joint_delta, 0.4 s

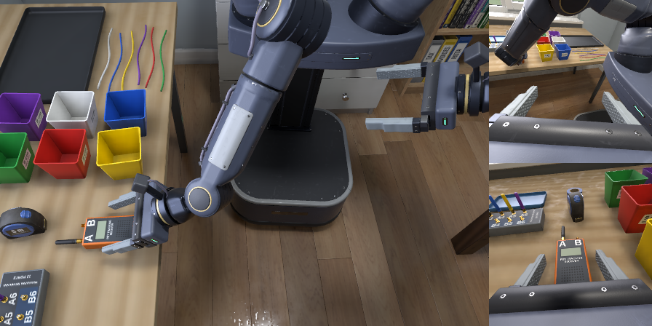R joints -16 88 -53 68 138 -42 127, 585 -431 41, 9 -86 -50, -99 -10 0, 84. L joints 2 40 -6 101 45 74 45, 410 52 244, -29 -87 -41, -96 29 5, 110. Torso joints 538. Camera 882 -180 733, -55 0 -83, -3 100 2

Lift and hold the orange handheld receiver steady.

R550523494461486522504496
